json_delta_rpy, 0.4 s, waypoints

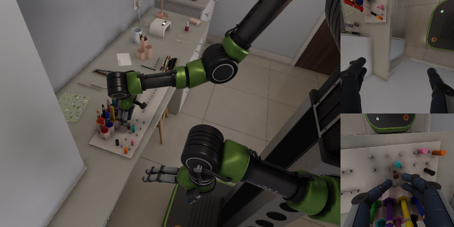R 518 -58 64, 0 13 -99, 1 99 13, 20, tips 0 -19 145, 12 18 147, -12 18 146. L 246 222 207, 47 0 -88, -88 0 -47, 126, tips 0 75 145, 12 -74 147, -12 -74 147. Base. Camera 230 463 785, 13 -65 -75, -95 -31 11

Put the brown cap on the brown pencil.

{"right": {"position": {"x": -0.4, "y": 0.7, "z": -22.4}, "rotation": {"roll": -0.3, "pitch": -0.4, "yaw": 0.0}, "grip": 0.11, "thumb": {"thumb_x": 0.0, "thumb_y": 4.0, "thumb_z": 0.0}, "index": {"index_x": 0.0, "index_y": -5.0, "index_z": 0.0}, "middle": {"middle_x": 0.0, "middle_y": -3.0, "middle_z": 0.0}}, "left": {"position": {"x": 0.4, "y": 0.3, "z": -0.1}}, "base": {"forward": 0.1, "left": 0.0, "turn_left": 0.0}}
